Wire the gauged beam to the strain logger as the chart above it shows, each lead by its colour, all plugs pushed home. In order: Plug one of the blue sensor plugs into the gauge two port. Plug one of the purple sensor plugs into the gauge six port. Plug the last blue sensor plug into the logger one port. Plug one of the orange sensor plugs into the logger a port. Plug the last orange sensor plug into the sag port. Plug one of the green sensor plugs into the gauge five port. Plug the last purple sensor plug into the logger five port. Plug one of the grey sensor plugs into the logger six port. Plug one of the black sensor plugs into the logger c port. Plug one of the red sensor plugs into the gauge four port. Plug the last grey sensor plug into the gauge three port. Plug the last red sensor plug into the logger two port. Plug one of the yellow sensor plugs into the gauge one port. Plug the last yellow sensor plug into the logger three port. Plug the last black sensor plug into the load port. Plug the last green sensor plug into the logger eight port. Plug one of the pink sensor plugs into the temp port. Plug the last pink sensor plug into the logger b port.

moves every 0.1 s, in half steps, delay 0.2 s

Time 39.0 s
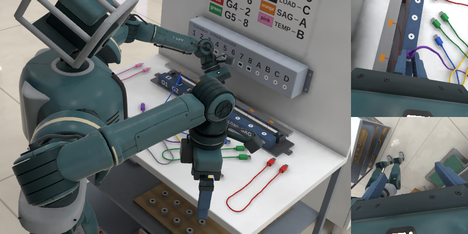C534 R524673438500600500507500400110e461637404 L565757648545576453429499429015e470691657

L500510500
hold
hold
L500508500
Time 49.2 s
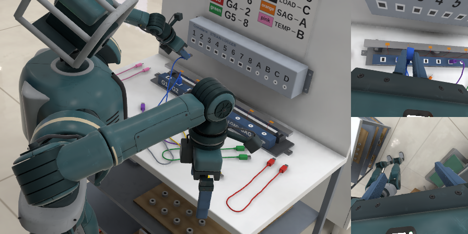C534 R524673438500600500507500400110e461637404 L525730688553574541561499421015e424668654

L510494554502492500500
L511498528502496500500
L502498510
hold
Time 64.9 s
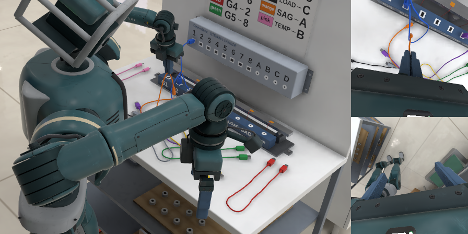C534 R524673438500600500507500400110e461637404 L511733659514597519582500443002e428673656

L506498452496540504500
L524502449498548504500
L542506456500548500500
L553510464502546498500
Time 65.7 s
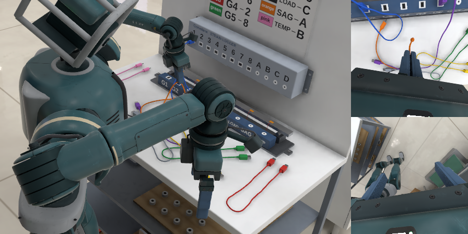C534 R524673438500600500507500400110e461637404 L522735645521597510542500409002e437675658

L548516488502534494500
L546514490502534492500
L546516490502534492500
L546528490502536488500
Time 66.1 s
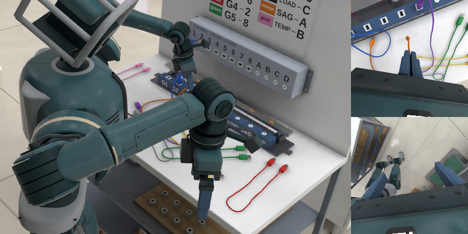C534 R524673438500600500507500400110e461637404 L532738642528596504518499402002e444678660

L542542492501534486500
L514548497499522486500
L484550501500508488500
L468550503500502488500
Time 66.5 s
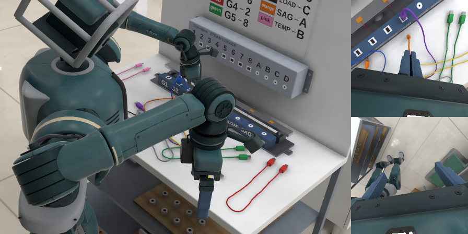C534 R524673438500600500507500400110e461637404 L541745640536593497493500400002e449680660

L466548503500500490500
L462548503498500492500
L458548504498500492500
L456546504500500492500
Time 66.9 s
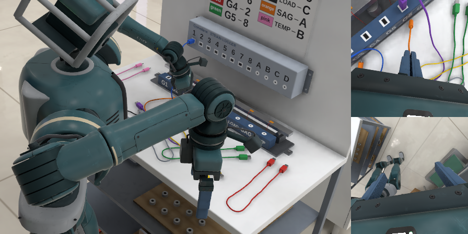C534 R524673438500600500507500400110e461637404 L535756641543590496492500400002e443678660

L456544502500500494500e474494497
L462540503500500496500e482498497
L470534501
L472534501500500498500
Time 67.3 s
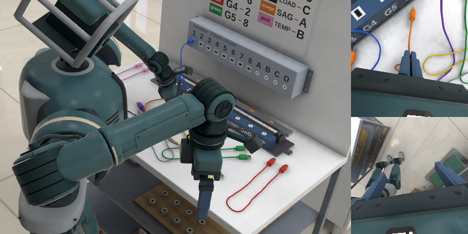C534 R524673438500600500507500400110e461637404 L525765642548588496492500400002e438675659

L476530501
L484520503
hold
hold
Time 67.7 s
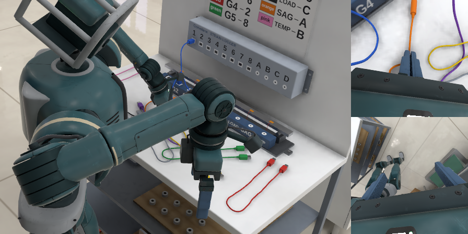C534 R524673438500600500507500400110e461637404 L520772642549587496492500400002e437675658

L500500500
hold
L500502500
L500506500500500500516
L500506500
hold
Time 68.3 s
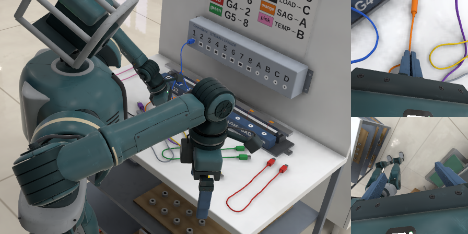C534 R524673438500600500507500400110e461637404 L519773642549587496492500400002e437675658

hold
L500498500500500500504
L500486500
L500470500500500500512
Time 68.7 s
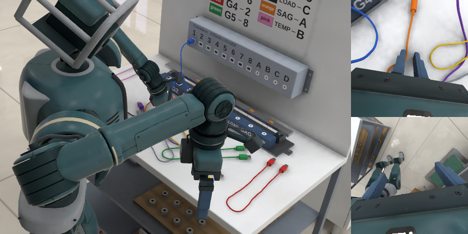C534 R524673438500600500507500400110e461637404 L519773642549587496492500400022e437675659

L510466500
L526472501
L536476503
L536478503500500500516
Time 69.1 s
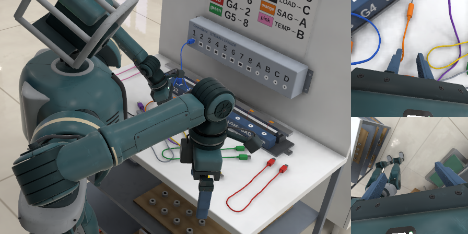C534 R524673438500600500507500400110e461637404 L521768642549587496492500400034e435674658

L542486500500496494500
L552496500499490486500
L556502500499488480500
L558504498499488480500
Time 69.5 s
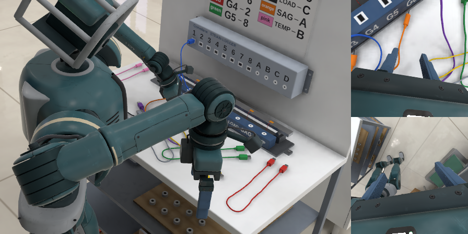C534 R524673438500600500507500400110e461637404 L530764643552585497494500400050e438675659

L558502498499488480500
L556502498499488480500
L538502499499492486500
hold
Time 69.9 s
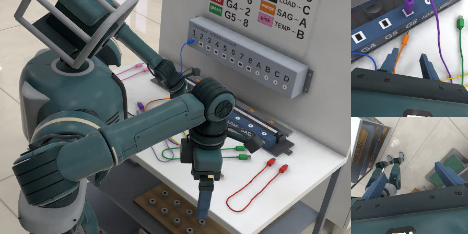C534 R524673438500600500507500400110e461637404 L542765642563577501502500400050e445680660

hold
hold
hold
L500500510500510500463
L501502518500522502500
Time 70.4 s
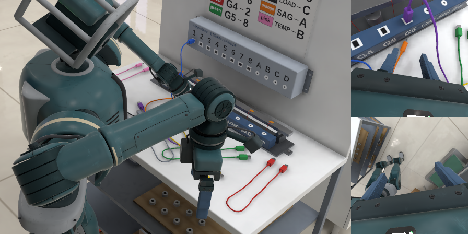C534 R524673438500600500507500400110e461637404 L545765642567575503505500400050e448682660

L501500524502526500500
L501500520502524500500
L501506516502516500500
L500518508500508498500
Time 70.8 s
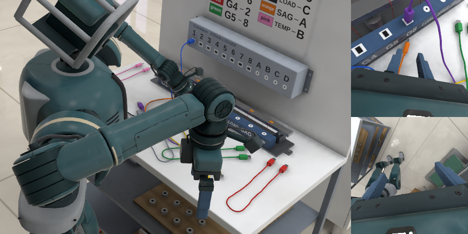C534 R524673438500600500507500400110e461637404 L546765645566575495493500400030e447682660

L500522502
L500518500
L500514500
L500514498
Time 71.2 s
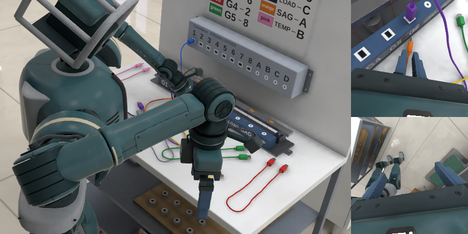C534 R524673438500600500507500400110e461637404 L545768647566574490485500401013e448682660

L500514500
L500514500
hold
L500504500
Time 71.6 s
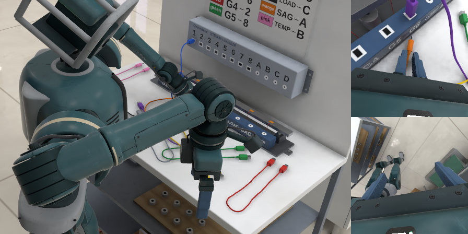C534 R524673438500600500507500400110e461637404 L546771647566574490485500401013e450684660

hold
L500500500
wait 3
L502498500
hold
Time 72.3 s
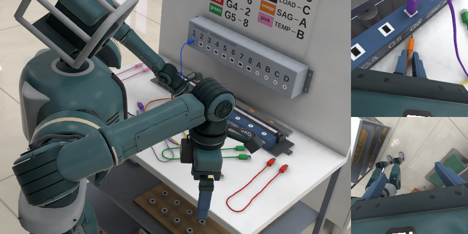C534 R524673438500600500507500400110e461637404 L545773647566574490485500401013e450684660

L500498500
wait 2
L500502500
L500504500500500500487
hold
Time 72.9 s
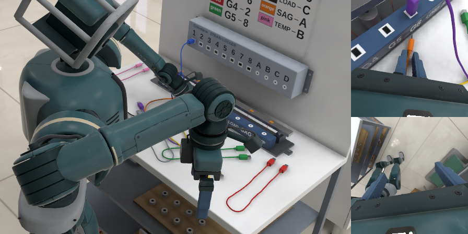C534 R524673438500600500507500400110e461637404 L546772647566574490485500401013e450684660

hold
hold
hold
L494496494
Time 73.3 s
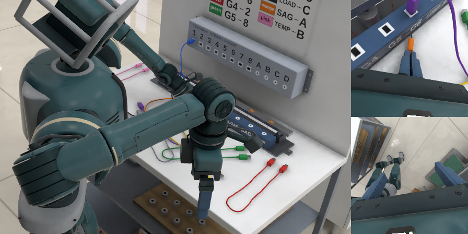C534 R524673438500600500507500400110e461637404 L546773647566574490485500401002e450684660

L490494488
L485496485
L485498485
L490502490
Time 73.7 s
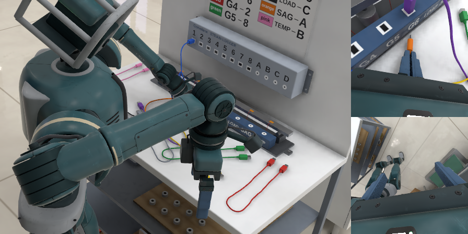C534 R524673438500600500507500400110e461637404 L544772646566574490485500401002e450683660

L496504496500500500513
L500504500
hold
hold
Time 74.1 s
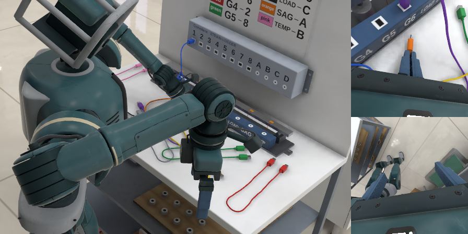C534 R524673438500600500507500400110e461637404 L542772644566574490485500401007e448683660

L500498500500500500505
L500486500
L502472500500500500530
L516462495
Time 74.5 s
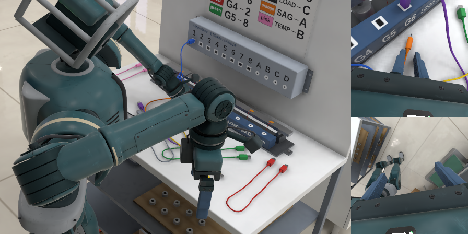C534 R524673438500600500507500400110e461637404 L542772644566574490485500401020e449683660

L526462493
L520476495
L508492498
hold
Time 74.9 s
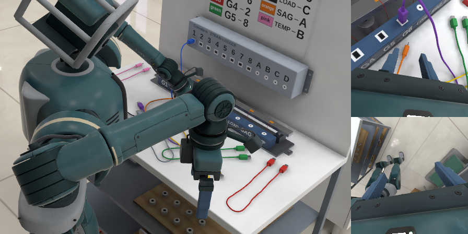C534 R524673438500600500507500400110e461637404 L546765643566574490485500401050e447681660

hold
hold
hold
L500502502
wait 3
L504502504500508502474
L510502506500518502500
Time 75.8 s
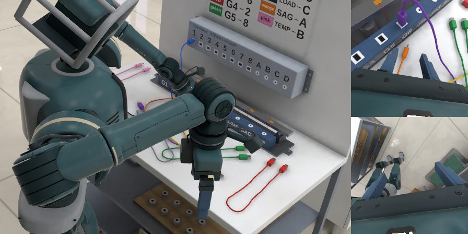C534 R524673438500600500507500400110e461637404 L546764643566574490485500401050e448682660

L514500507500522500500
L514498507500520500500
L510498504500512500500
hold
